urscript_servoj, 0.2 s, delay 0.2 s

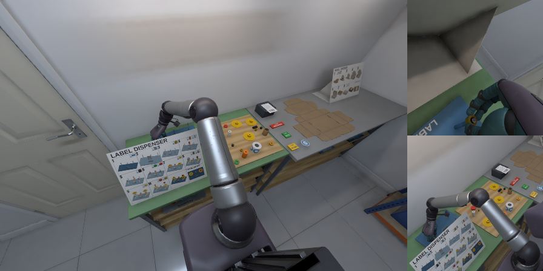R joints 4 62 21 59 18 72 -111, 608 168 90, -1 -1 -100, -38 92 0, 10, tips 15 34 124, 23 59 125, 6 60 125, -10 43 56, -22 42 51. Torso joints 699. Base. Camera 16 125 763, 62 -25 -75, -37 -93 0
servoj([0.0676, 1.0744, 0.3735, 1.0380, 0.3077, 1.2506, -1.9428])
rq_move(228)
set_thumb([0.015, 0.034, 0.124])
set_index([0.023, 0.059, 0.125])
set_middle([0.006, 0.060, 0.125])
set_ring([-0.010, 0.043, 0.056])
set_little([-0.022, 0.042, 0.051])
set_torso([0.699])
set_base([0.000, 0.000, 0.0000])

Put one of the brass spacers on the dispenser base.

servoj([0.0668, 1.1651, 0.3709, 1.0322, 0.2948, 1.1806, -1.9869])
rq_move(255)
set_thumb([0.015, 0.044, 0.122])
set_index([0.022, 0.055, 0.124])
set_middle([0.006, 0.055, 0.123])
set_ring([-0.010, 0.043, 0.055])
set_little([-0.021, 0.042, 0.051])
